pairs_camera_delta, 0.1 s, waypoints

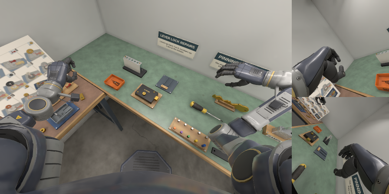R 367 -81 531, -24 8 97, -76 -63 -13, 50, tips 15 14 124, 21 79 126, 4 79 125, -12 80 122, -28 82 109. L -338 -132 537, 1 -31 95, 0 95 31, 6, tips 18 -32 107, 18 -62 108, 7 -43 74, -10 -40 66, -21 -39 60. Base. Head 3 58. Camera 636, 0 -53 -85

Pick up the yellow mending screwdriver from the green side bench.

R: position x=-2 y=+2 z=+2 rotation rx=-1.7 ry=-1.1 rz=-6.6 thumb thumb_x=+0 thumb_y=+0 thumb_z=+0 index index_x=+0 index_y=-1 index_z=+0 middle middle_x=+0 middle_y=+0 middle_z=+0 ring ring_x=+0 ring_y=+0 ring_z=+0 little little_x=+0 little_y=+0 little_z=-1 | L: position x=-1 y=+0 z=+1 rotation rx=-0.3 ry=-0.1 rz=+0.0 grip=+1 thumb thumb_x=+0 thumb_y=+0 thumb_z=+0 index index_x=+0 index_y=+0 index_z=+0 middle middle_x=+0 middle_y=+0 middle_z=-1 ring ring_x=+0 ring_y=+0 ring_z=+0 little little_x=-1 little_y=-1 little_z=+0 | base forward=+0 left=+0 turn_left=+0.0
